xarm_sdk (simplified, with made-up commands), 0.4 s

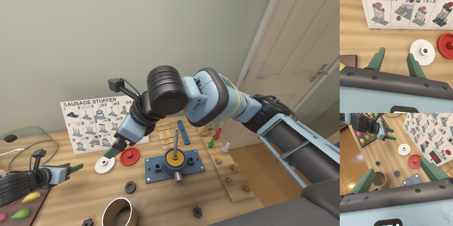R 415 80 1099, 23 62 -75, 94 -34 0, 110. L 507 366 839, 64 -17 -75, -25 -97 0, 54. Base. Head -12 40. Camera 179 -17 1360, 75 -16 -64, -21 -98 0
right.set_servo_cartesian([414.6, 79.9, 1098.6, 179.9, -41.6, 70.2])
right.set_gripper_position(850)
left.set_servo_cartesian([507.4, 366.4, 838.7, 179.9, -41.8, -14.5])
left.set_gripper_position(415)
base.move(0.0, 0.0, 0.0)
head.move(-11.9, 39.9)

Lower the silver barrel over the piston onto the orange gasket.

right.set_servo_cartesian([369.5, 128.8, 1049.0, 179.8, -41.8, 72.4])
left.set_servo_cartesian([508.9, 371.6, 838.3, 180.1, -41.8, -14.6])
base.move(-0.1, 0.2, 0.0)
head.move(-12.0, 39.9)
